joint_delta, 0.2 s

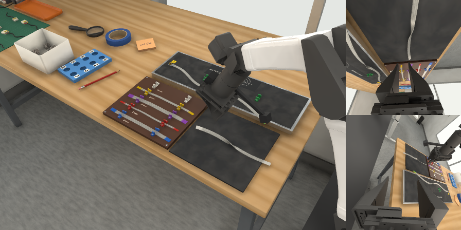R joints 12 -34 168 5 44 105, 231 -108 939, 30 80 -52, 87 0 50, 75. L joints 24 29 92 34 102 25, 486 133 875, 46 3 -89, -7 100 0, 25. Camera 165 659 1498, 49 -51 -71, -76 -64 -7

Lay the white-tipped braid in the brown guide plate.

L529396652453523534500
